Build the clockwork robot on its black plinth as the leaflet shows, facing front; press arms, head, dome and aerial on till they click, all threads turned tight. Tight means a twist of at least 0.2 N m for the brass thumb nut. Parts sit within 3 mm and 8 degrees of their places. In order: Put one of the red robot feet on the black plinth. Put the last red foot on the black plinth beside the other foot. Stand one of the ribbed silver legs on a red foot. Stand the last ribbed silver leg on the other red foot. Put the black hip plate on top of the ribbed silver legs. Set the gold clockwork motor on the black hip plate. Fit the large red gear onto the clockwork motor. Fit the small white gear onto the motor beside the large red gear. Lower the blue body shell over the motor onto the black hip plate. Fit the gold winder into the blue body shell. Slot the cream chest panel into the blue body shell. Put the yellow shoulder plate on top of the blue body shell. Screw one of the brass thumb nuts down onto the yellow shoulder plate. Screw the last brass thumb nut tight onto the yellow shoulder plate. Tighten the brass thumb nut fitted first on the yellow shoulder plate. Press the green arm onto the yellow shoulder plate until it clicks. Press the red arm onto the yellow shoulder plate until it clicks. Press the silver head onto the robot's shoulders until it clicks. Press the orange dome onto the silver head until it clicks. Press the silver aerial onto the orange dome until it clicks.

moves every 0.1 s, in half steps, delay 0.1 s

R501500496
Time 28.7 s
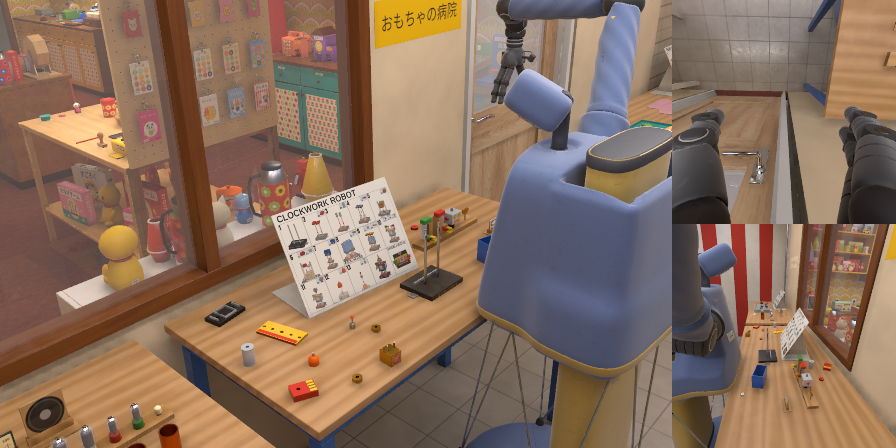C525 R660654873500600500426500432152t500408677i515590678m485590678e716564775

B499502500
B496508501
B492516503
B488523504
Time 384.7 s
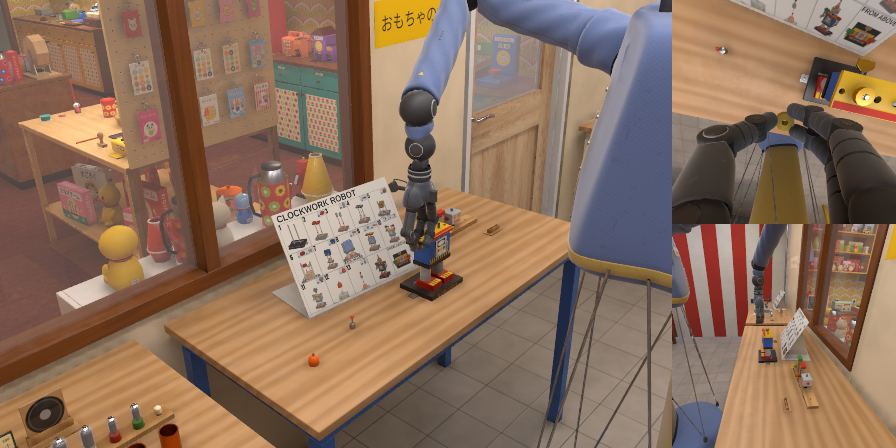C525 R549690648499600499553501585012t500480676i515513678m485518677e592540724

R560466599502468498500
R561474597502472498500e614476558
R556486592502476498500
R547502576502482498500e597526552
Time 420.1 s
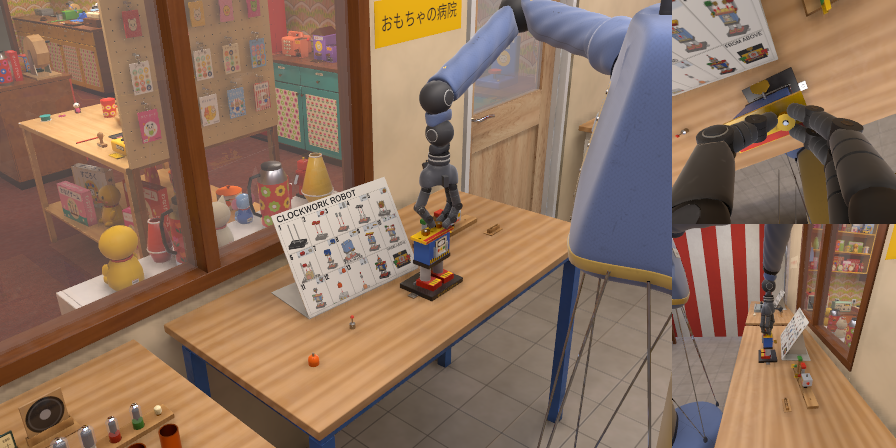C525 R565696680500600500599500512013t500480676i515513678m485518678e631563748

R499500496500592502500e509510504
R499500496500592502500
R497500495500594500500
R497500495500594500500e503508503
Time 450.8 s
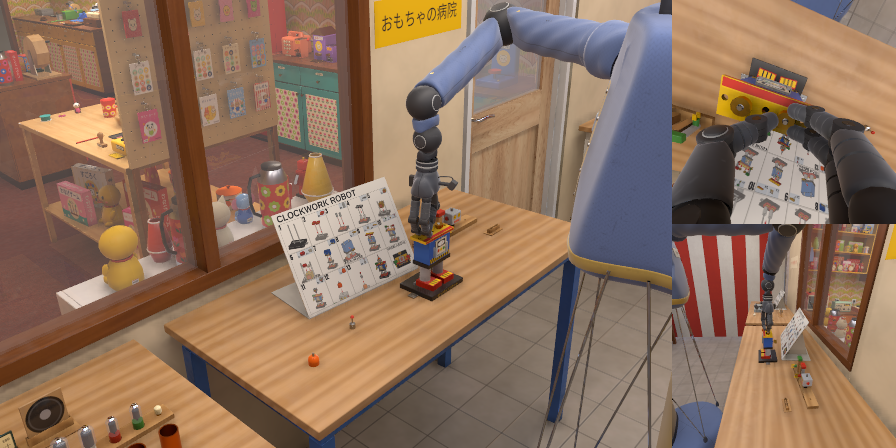C525 R555696669500600500449500414010t500481675i515514677m485515676e619571744

R501500496500508500500
R501500496500508500500
R501500496502508500500
R501500496502506500500
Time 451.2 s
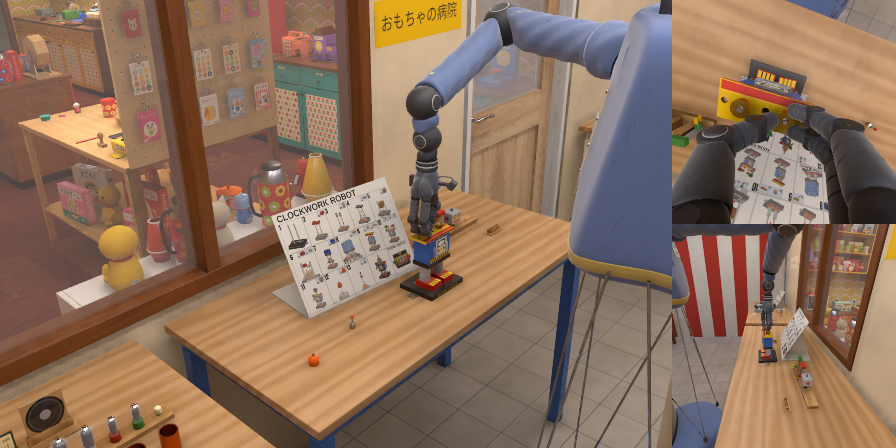C525 R555696669500600500446500416010t500481675i515514677m485515676e619571745

R501500496500506500500
R501500496500508500500
R501500496500512500500
R501500496500518500500
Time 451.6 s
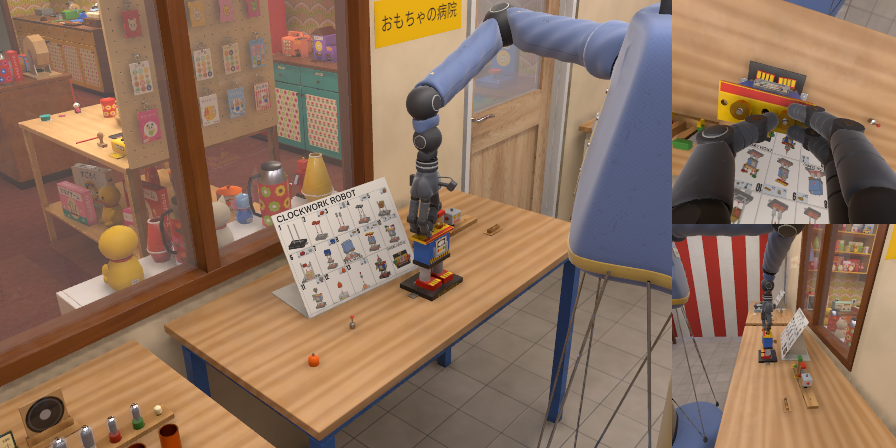C525 R555696669500600500441500420010t500481675i515513677m485515676e619571744

R501500496500520500500e503496503
R501500496500518500500
R501500496500514500500
R501500496500510500500
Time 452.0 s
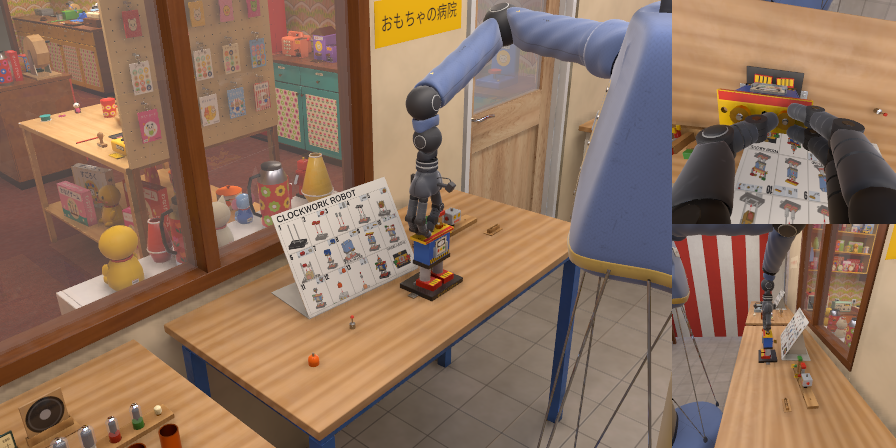C525 R555696669500600500431500427010t500481675i515513677m485515676e619571745

R501500496500508500500
R501500496502506500500
R501500496502506500500
R501500496500508500500t500526488i500479491m500483493
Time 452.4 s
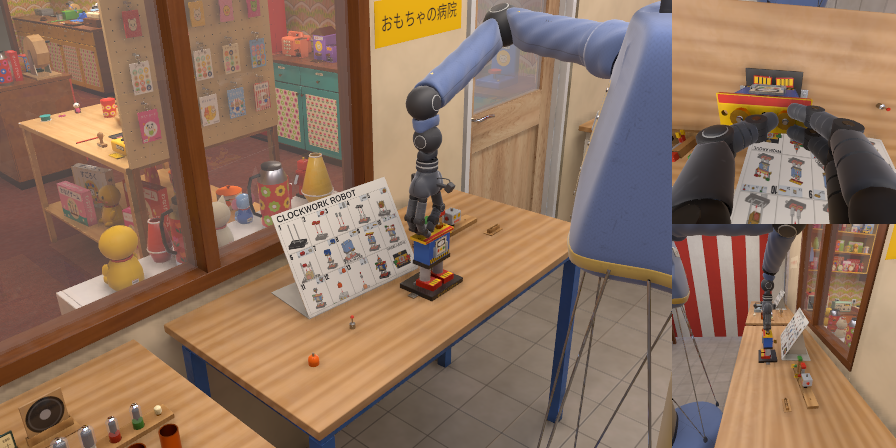C525 R555696669500600500429500430010t500481675i515513677m485515676e619571744

R501500496500514500500
R501500496500518500500
R501500496500518500500
R501500496500518500500
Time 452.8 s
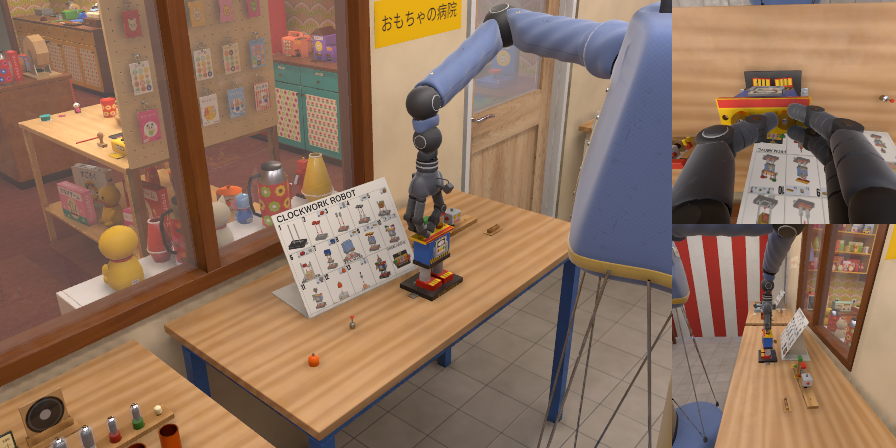C525 R555696669500600500421500438011t500481675i515513677m485515676e619572745

R501500496500520500500
R501500496500520500500
R501500496500520500500
R501500496500518500500i500480491m500481492
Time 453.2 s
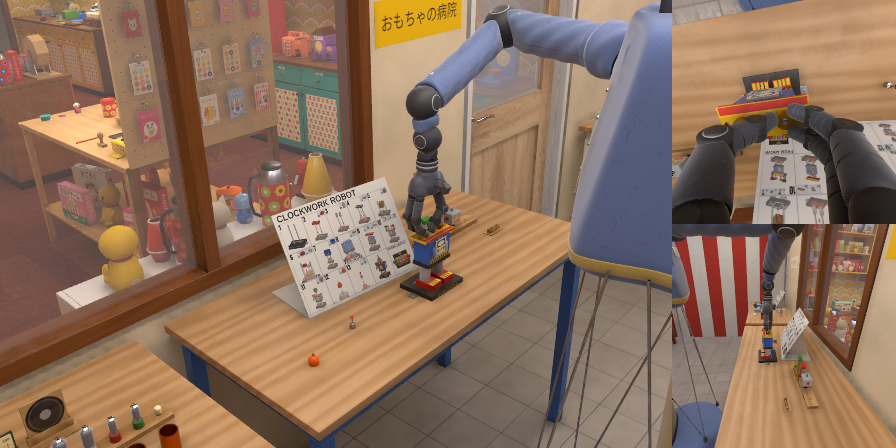C525 R555696669500600500414500450011t500481675i515513677m485516676e619573745

R501500496500514500500e500494500
R500500498500512500500
R498502498502510500500
R498500498502508502500
